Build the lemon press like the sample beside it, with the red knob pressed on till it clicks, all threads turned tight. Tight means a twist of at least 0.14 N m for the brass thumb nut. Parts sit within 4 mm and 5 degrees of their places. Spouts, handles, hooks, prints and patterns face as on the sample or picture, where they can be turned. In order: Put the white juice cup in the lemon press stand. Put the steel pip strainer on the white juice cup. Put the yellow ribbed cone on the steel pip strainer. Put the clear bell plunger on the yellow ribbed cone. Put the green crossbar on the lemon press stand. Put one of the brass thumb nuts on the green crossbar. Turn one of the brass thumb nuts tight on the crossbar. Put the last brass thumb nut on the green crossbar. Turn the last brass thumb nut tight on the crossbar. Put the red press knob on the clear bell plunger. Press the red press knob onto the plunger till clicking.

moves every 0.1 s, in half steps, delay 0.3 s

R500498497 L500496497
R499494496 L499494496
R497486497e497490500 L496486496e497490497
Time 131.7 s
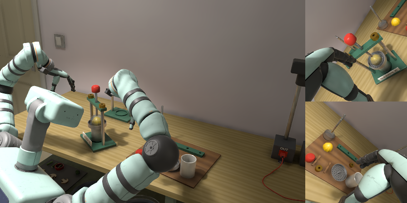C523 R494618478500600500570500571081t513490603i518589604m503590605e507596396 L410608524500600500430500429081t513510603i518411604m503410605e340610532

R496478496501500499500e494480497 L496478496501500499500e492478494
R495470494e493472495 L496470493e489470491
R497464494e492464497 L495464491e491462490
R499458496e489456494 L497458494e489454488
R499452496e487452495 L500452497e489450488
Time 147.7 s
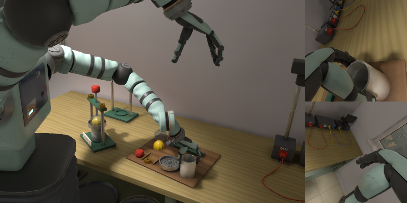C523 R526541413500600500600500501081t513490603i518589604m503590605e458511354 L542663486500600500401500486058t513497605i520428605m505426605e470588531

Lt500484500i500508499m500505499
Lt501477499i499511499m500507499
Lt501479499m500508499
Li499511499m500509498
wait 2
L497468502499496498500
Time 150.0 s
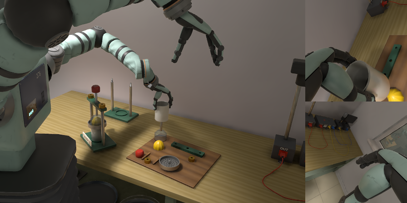C523 R526541414500600500600500501081t513490603i518589604m503590605e458512354 L512622536501600499415500447055t513496605i520429605m505428605e434556568

L444470584501484502500
L444472584501482502500
L446472586500482500500
L446474586500484500500
L446474586503484500500t502480498i498511499m500509499
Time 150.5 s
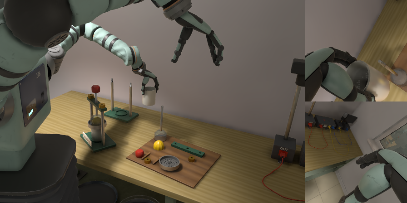C523 R526541414500600500600500501081t513490603i518589604m503590605e458512354 L497615560500600500425500434055t513496605i520429605m505428605e413546571

L446476586503482500500
L444478585500482500500
L446478586500482500500
L444482587501482502500
L444484587501480502500
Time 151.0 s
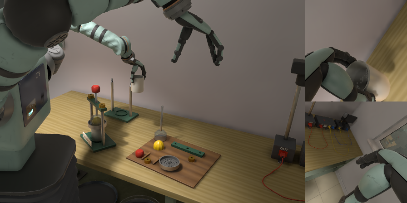C523 R526541414500600500600500501081t513490603i518589604m503590605e458512354 L484610582500600500435500424055t513496605i520429605m505428605e400539569

L444486587502480499500
L444490584502480499500e483498498
L446494580500478500500
L459504561500478500500
L473512537503482500500
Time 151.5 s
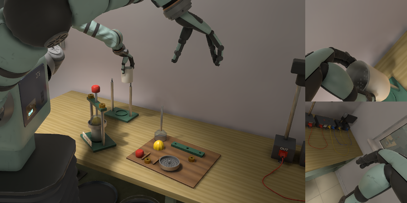C523 R526541414500600500600500501081t513490603i518589604m503590605e458512354 L469606607501600500450500414055t513496605i520429605m505428605e391534566

L490506516503490500500
L497498502
hold
hold
hold
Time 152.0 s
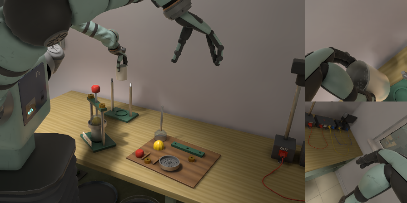C523 R526541414500600500600500501081t513490603i518589604m503590605e458512354 L461609619501600500463500407055t513496605i520429605m505428605e391535566

hold
L498496497t500480498
L498496494
hold
hold
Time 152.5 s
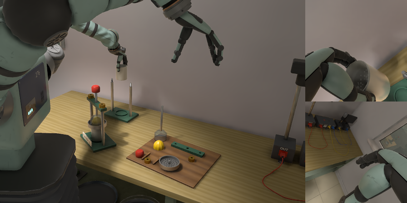C523 R526541414500600500600500501081t513490603i518589604m503590605e458512354 L461608619501600500463500407055t513496605i520429605m505428605e391535566

hold
L496520498
L493548498
L494570499
L498586497
L498592497
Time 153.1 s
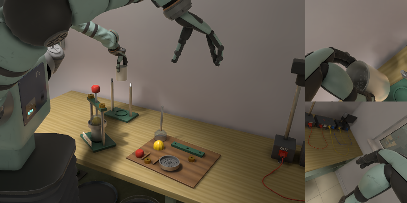C523 R526541414500600500600500501081t513490603i518589604m503590605e458512354 L461611619501600500463500407055t513496604i520429605m505428605e391535566

L498590497
L498590497
L496590495
L496588495500500500500
L498582497
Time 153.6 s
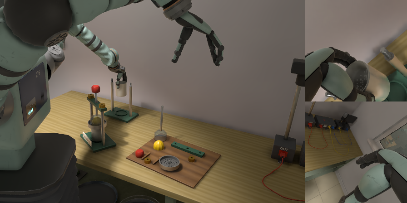C523 R526541414500600500600500501081t513490603i518589604m503590605e458512354 L461637619501600500463500407055t513496604i520429605m505428605e404545571

L499560498
L498536497
L498514497
L498500497
hold
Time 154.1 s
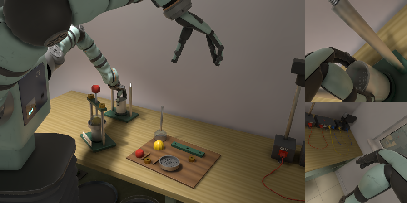C523 R526541414500600500600500501081t513490603i518589604m503590605e458512354 L461660619500600500463500407055t513496604i520429605m505428605e413557573

hold
Lt500481499i499510499m501508499
Lt500486500i499503499m501506499
Lt499502501i499490498m501495499
L498496497t500522495i499472492m500478495
Lt501532487i499465486m499469490
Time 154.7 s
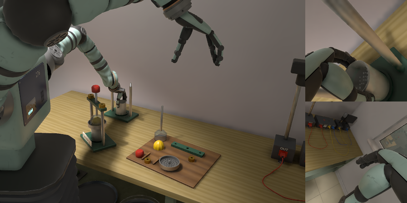C523 R526541414500600500600500501081t513490603i518589604m503590605e458512354 L460661619501600500463500407055t513496604i520429605m505428605e414558573

Lt500527487i499474487m498470488
Lt498516488i499486491
Lt500507494m499491494
Lt501504497m499496497
L499492498t501499501i500502502m500503503
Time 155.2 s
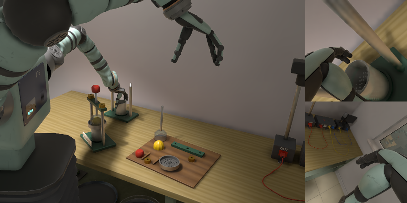C523 R526541414500600500600500501081t513490603i518589604m503590605e458512354 L460661619500600500463500407081t513524596i519395593m505399597e414558573

L499470498t500492507i500508507m500509508
L498446497t500489508i500512509m500512509
L498434497t500490507i500513509m500511508
L498428497i500507504m500506503
L496426498t500496502i500504503m500503502
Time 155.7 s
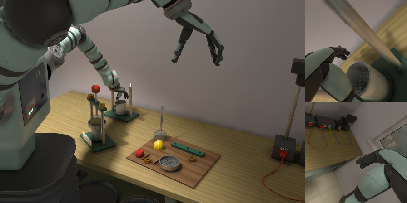C523 R526541414500600500600500501081t513490603i518589604m503590605e458512354 L461657619500600500463500407081t513526594i518395594m504396597e411554573

L499426498t500500501i500502501
L499426498t500501498i500506502m500504501
L499426498t500503498i500501500m500501500
L499426498t500496501i499500500
L496428495t500489504i500503501m500502500e463480488
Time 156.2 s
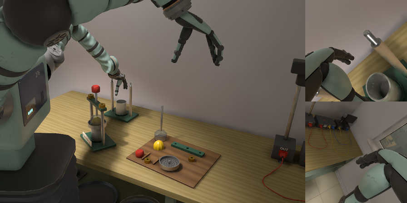C523 R526541414500600500600500501081t513490603i518589604m503590605e458512354 L460640619500600500463500407081t513518600i518405601m504404602e404545571

L488434479500502500500t500498501i500499500m500499500
L482442458500506500500t500495502i500504502m500502501
L492458428500510500500t500504499i500497499m500498500
L506476404500512500500
L520492396500512500500
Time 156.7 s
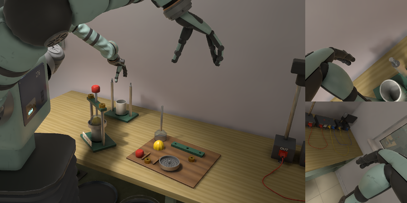C523 R526541414500600500600500501081t513490603i518589604m503590605e458512354 L459620616500600500462500408081t513513601i518408602m504406602e391536566

L528506397498512501500
L535514399498512501500
L538520399497510500500
L537524402499510498500
L539524403500510500500
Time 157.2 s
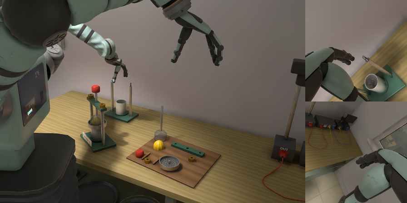C523 R526541413500600500600500501081t513490603i518589604m503590605e458512354 L463617590500600501452500412081t513516601i518406601m504405602e389534565

L540526405500510500500
L543528405499510498500
L544532407497510500500
L544534410498510501500
L545534409500510500500e596552499
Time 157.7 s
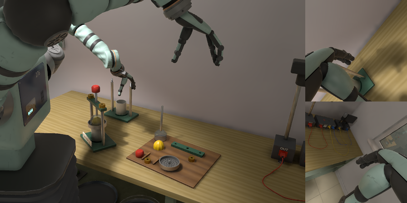C523 R526541414500600500600500501081t513490603i518589604m503590605e458512354 L475624564500600501444501417081t513516601i518406601m504405602e405542571

L546534410499510498500
L548534412500508500500
L546536413500508500500
L547538414499510498500
L550540418499510498500
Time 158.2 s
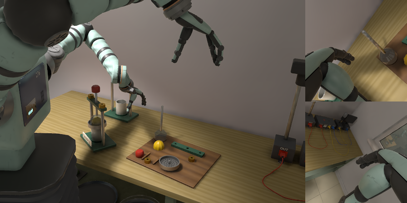C523 R526541414500600500600500501081t513490603i518589604m503590605e458512354 L488635540500600500437500423081t513516601i518406601m504405602e431557569

L553540418500510500500
L552542421500510500500e574548442
L555544424500510497500
L557544427500510497500
L561548435499512498500
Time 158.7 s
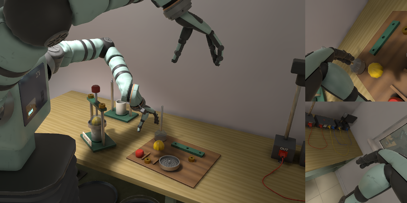C523 R526541414500600500600500501081t513490603i518589604m503590605e458511354 L503646517499600500430499429081t513516601i518406601m504405602e454572556

L564548445499512498500
L555542467499510498500
L541530488499508498500
L521514501
hold
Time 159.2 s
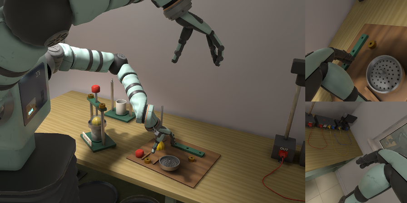C523 R526541413500600500600500501081t513490603i518589604m503590605e458511354 L520660499499600500423500436081t513516601i518406601m504405602e466585540

hold
hold
hold
hold
L500498500
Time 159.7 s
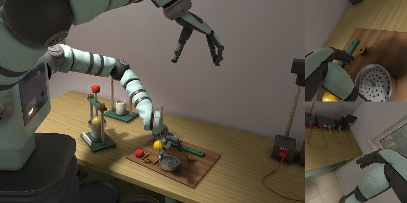C523 R526541413500600500600500501081t513490603i518589604m503590605e458511354 L524663499500600500422500438081t513516601i518406601m504405602e466586539

hold
L498496501
hold
hold
hold
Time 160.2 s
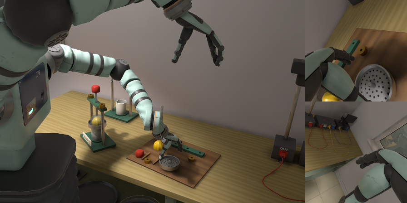C523 R526541413500600500600500501081t513490603i518589604m503590605e458511354 L524664499500600500422500438081t513516601i518406601m504405602e466586539

L496516498
L493536495
L495540497e504522482
L497534500
L497518500
hold
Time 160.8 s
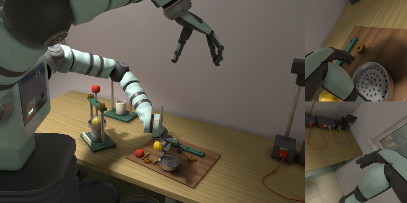C523 R526541413500600500600500501081t513490603i518589604m503590605e458511354 L524669498500600500422500438081t513516601i518406601m504405602e466590537

hold
hold
Lt500494503i500505503m500505503
hold
Lt500493503i500507503m500506502
Lt500494502i500506502m500506501
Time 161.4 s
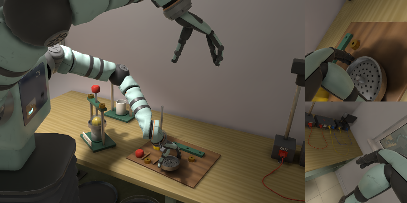C523 R526541413500600500600500501081t513490603i518589604m503590605e458511354 L524673499500600500422500438081t513516601i518406601m504405602e466591536

Lt499500500i500501500m500505500
Lt500501500i500499500m500505500
Lt500499500i500498499m499500500
Lt500491502i500503501m500501500
Lt500483504i500509503m500504501
